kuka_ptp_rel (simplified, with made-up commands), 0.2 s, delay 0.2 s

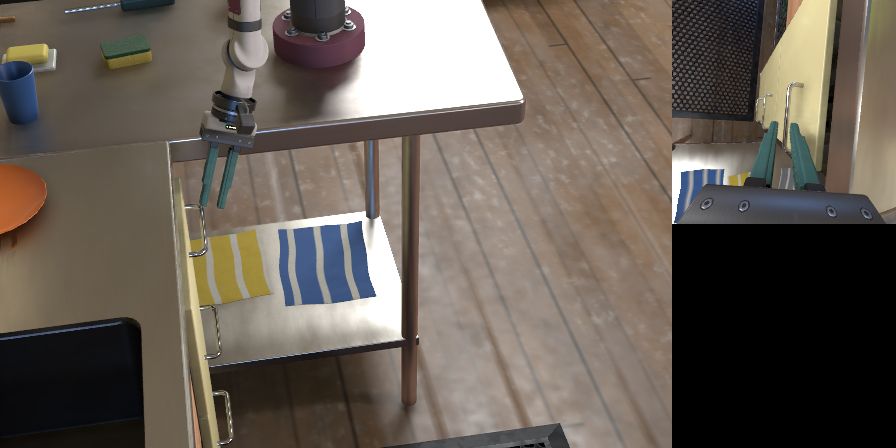R joints 32 54 114 -145 17 -74, 357 -264 177, 25 -34 -91, -9 -94 33, 17. Camera 1804 -390 1245, -77 17 -62, 25 97 -3

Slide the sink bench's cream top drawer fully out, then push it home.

PTP_REL {A1 -1.94, A2 -2.69, A3 2.97, A4 0.87, A5 0.65, A6 0.77}
GRIP(58.7)
